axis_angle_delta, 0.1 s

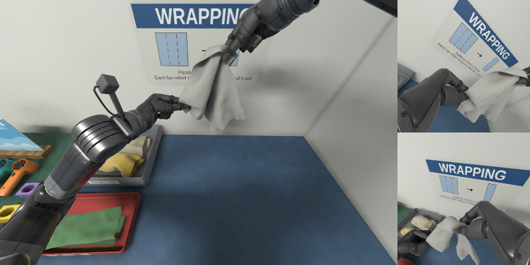R 481 -70 1291, 0 57 -82, 100 1 0, 0, tips 17 37 126, 24 51 126, 7 51 126, -10 43 56, -22 42 51. L 444 43 1169, 33 -92 -21, -94 -34 3, 0, tips 13 -42 125, 25 -47 125, 6 -51 126, -10 -43 56, -22 -42 51. Base. Head 0 42. Camera 92 0 1396, 72 0 -69, 0 -100 0

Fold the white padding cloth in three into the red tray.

right position: 0.0 0.0 0.0; thumb: 0.4 4.5 -2.4; index: -0.6 -2.1 -1.0; middle: -0.3 -2.0 -1.3; ring: 0.0 0.0 0.0; little: 0.0 -0.1 0.1
left position: 0.2 1.6 1.4; rotation: 0.88 0.12 -0.47 6.1; thumb: 0.7 -4.1 -2.3; index: -0.7 1.7 -0.8; middle: -0.2 2.0 -1.2; ring: 0.0 0.0 0.0; little: 0.0 0.0 0.0
base: 0.0 0.0 0.0
